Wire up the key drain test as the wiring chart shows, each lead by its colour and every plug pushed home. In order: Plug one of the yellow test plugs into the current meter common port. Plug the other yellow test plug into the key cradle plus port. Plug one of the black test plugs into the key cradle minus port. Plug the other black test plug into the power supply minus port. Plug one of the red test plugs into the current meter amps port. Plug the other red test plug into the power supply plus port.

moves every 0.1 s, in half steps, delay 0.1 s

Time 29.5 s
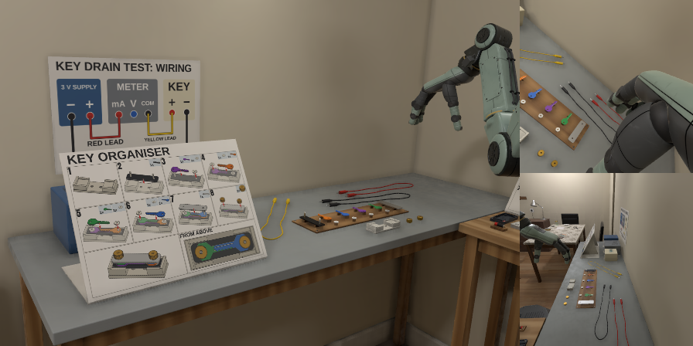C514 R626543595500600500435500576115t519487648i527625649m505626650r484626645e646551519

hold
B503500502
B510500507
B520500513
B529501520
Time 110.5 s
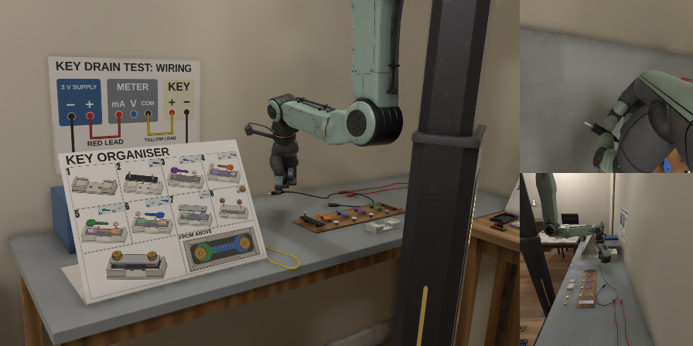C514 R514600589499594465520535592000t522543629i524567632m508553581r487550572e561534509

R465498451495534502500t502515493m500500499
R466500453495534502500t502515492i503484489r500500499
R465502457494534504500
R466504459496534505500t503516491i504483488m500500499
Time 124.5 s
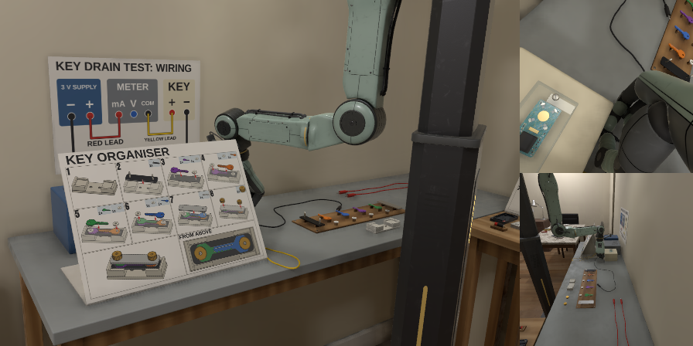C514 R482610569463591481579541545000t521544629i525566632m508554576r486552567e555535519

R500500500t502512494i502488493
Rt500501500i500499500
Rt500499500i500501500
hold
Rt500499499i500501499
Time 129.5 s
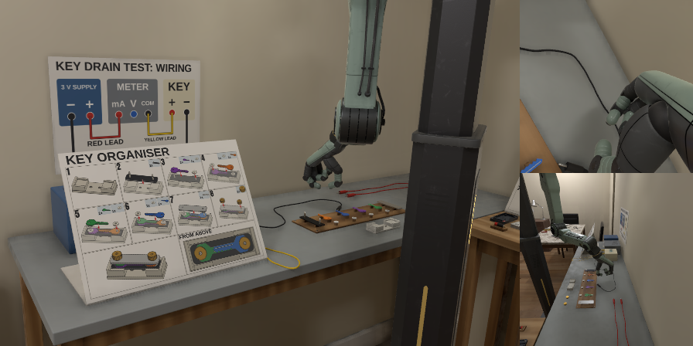C514 R556603622523597509415516550014t523533629i523579631m508552589r487549579e555535523

R529512515498466506500
R525508514493466506500
R523504513489468507500
R520502510487470506500
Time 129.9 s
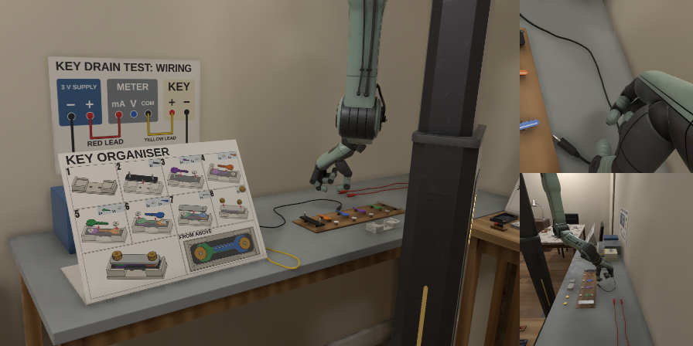C514 R562606625515598512404512525014t523533629i523579631m508552589r487549579e559533537

R517502506486472503500
R513504505484476503500
R509508504487480501500
R506518502489486500500
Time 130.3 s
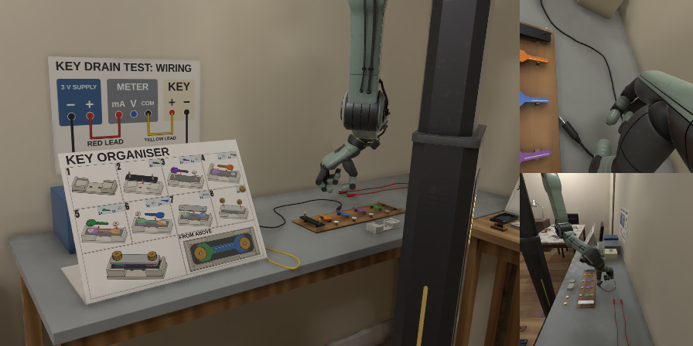C514 R565607626510599504401510504014t523533629i523579631m508552589r487549579e564530549

R502518501493492502500
hold
hold
R501500498
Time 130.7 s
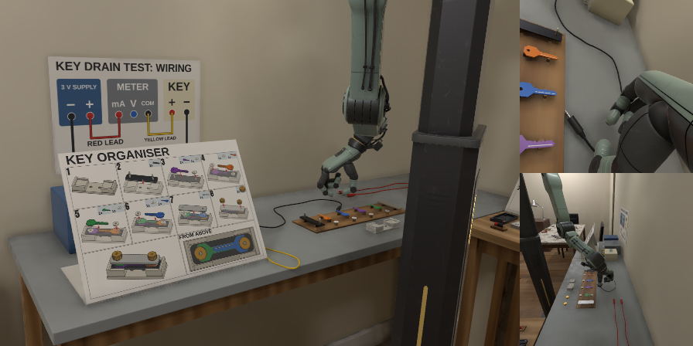C514 R566610627509600501400509498014t523533629i523579631m508552589r487549579e565529553

hold
hold
R501506479499500497500
R503514458499502497500
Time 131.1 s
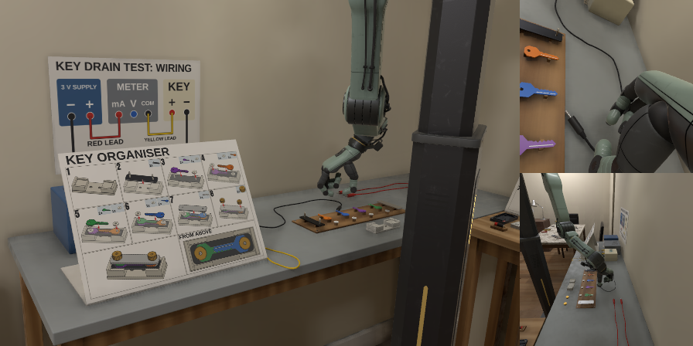C514 R566610626510600501400510498014t523533629i523579631m508552589r487549579e564529551

R501524462
R500530477
R500528489
R501522498
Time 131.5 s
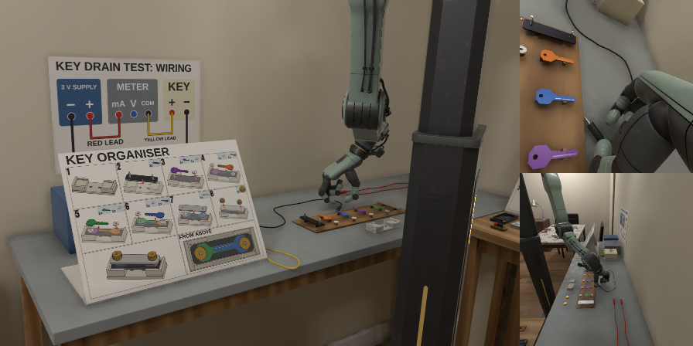C514 R566615619511599500401511499014t523533629i523579631m508552589r487549579e563531547

R502516501
R500510500
R498504499
hold
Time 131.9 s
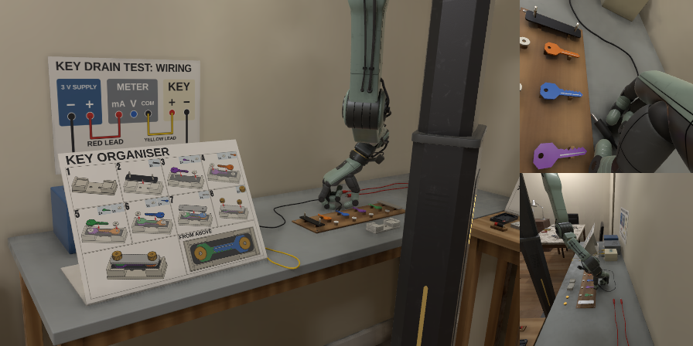C514 R566618619511599500401511499013t523533629i523579630m508552589r487549579e564530548

hold
hold
Rt499503500i500497500
Rt499505500i500495500
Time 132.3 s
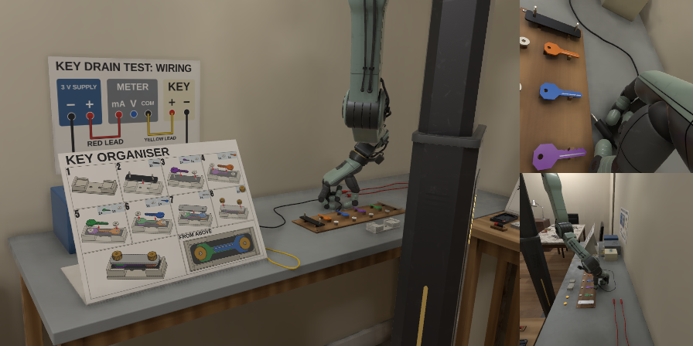C514 R566619619510599500401510499013t523533629i523578630m508552589r487549579e564530548

Rt500505500
Ri500495500
Ri500495500
Rt500501500i501495500
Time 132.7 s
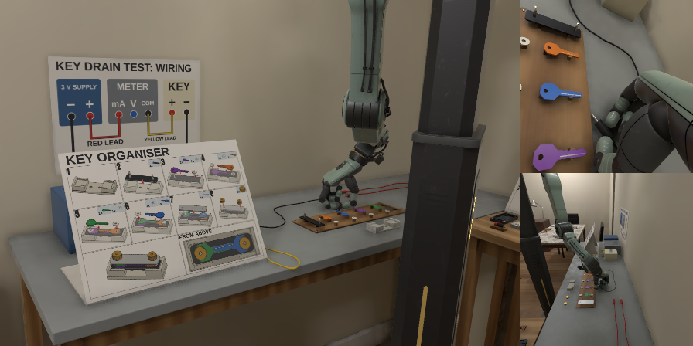C514 R566619619511599500401511499005t522538629i524573630m508552589r487549579e564530548

Rt500502500i501495500
Rt500503500i501495500
Rt500504500i500495500
Rt500501499i500500499
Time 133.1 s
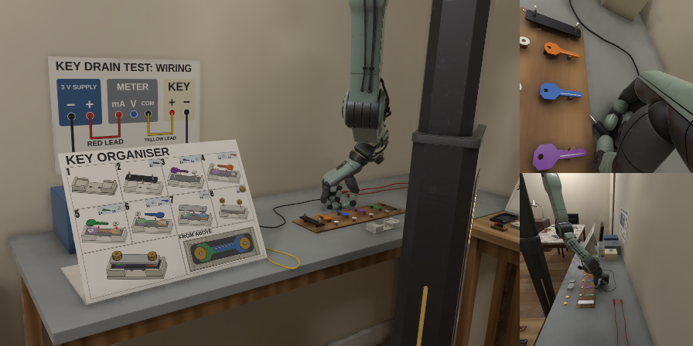C514 R566619619511599500401511499001t522540629i525568631m508552589r487549579e564530548

Rt500503498i500498498m500500498r500500498
Rt501504497i501497497m500500496r500500496
hold
Rt501505499i501495499m500500496r500500496
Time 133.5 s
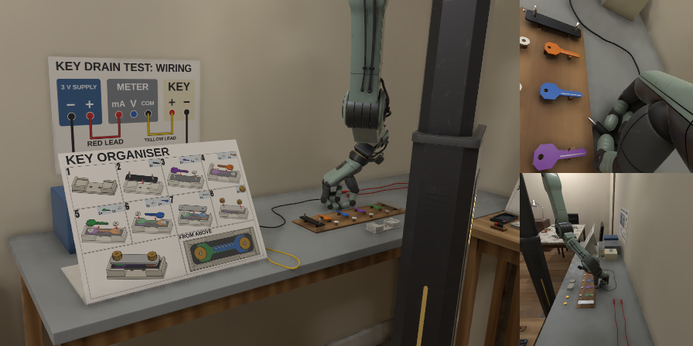C514 R566619619511599500401511499000t522541628i525567630m508553587r487549577e564530548

Rm500500496r500500497
Rm500500496r500500497
Rt501505498m500500496r500501497
R501498498t501511495i501490495m500500496r500501497
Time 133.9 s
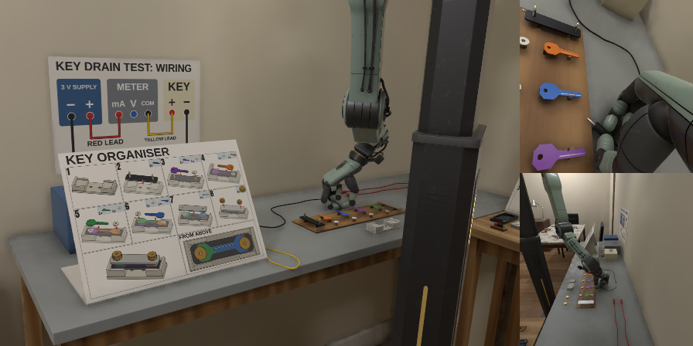C514 R566619619511599500401511499000t522541629i525567631m508553582r487549573e564530548

R501492498t502518490i503484490
R502484501t504523486i505479486m500501497r500501498
R502478501t504523486r500501498
R496470499503504499500t504524486i505478485m500501498
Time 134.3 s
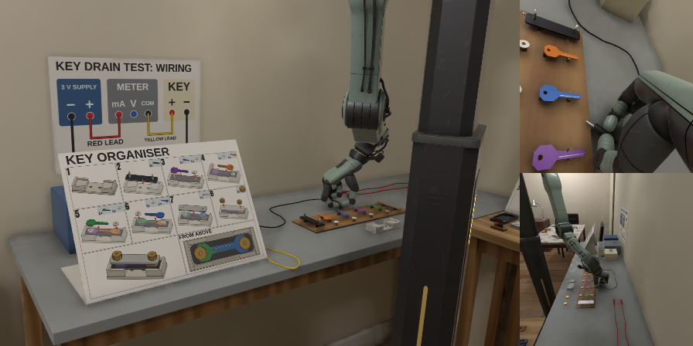C514 R566616619511599500401511499000t522543628i525566631m508553578r487550570e563531547

R489460496507508498500r500501498
R482462491510512497500m500500499
R475470486513518494500
R470476484516524491500
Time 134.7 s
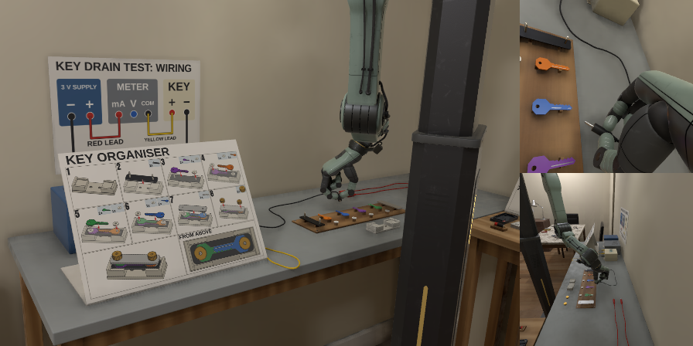C514 R564608618513599505401513507000t522543628i525566631m508554576r487551568e559534535

R462480481516526491500
R457482479516528491500
R455484479515530489500
R454486474511532487500
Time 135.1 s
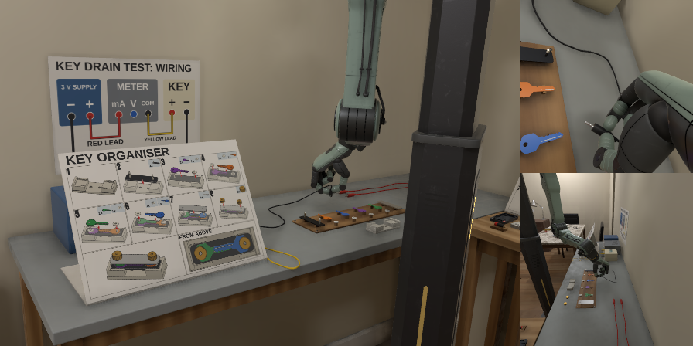C514 R556603614523597513406518530000t522543628i525566631m508554576r487551567e553535517

R451484471507534488500
R449484470504532491500
R450484468501532492500
R449484466497532492500
